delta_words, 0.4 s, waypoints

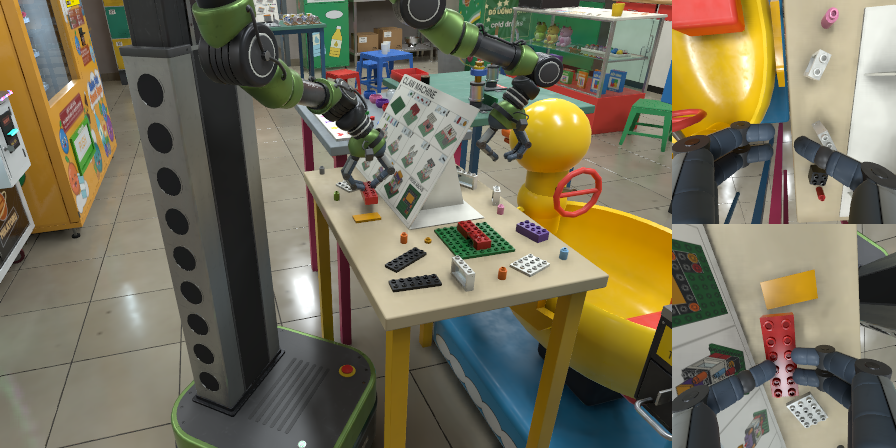R 62 494 1133, 0 100 -1, -99 0 -11, 14, tips 0 -16 129, 12 15 131, -12 15 131. L 412 458 1207, 0 100 0, -100 0 -9, 18, tips 0 18 130, 12 -17 130, -12 -17 131. Base. Camera 542, -2 46 89, 100 3 0

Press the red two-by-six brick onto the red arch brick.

R right 56 up 31 near 138 ccw 6 tipright 2 close 14t500510493i500492496m500492496 L right 0 open 1t500500500i500500500m500500500 B500500500
